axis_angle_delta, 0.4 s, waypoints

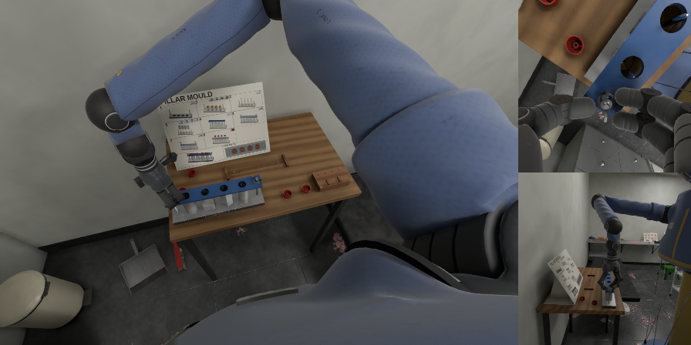R 594 105 125, 1 0 -100, -90 -43 -1, 20, tips 0 -22 159, 15 21 160, -15 20 160. Head -22 53. Camera 126 -31 783, 55 -23 -81, -38 -92 0

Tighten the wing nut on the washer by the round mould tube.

position: 0.0 0.0 -0.5; rotation: 0.32 -0.93 0.19 0.1; gripper: 2.0; thumb: 0.0 0.0 0.0; index: 0.0 0.0 0.0; middle: 0.0 0.0 0.0
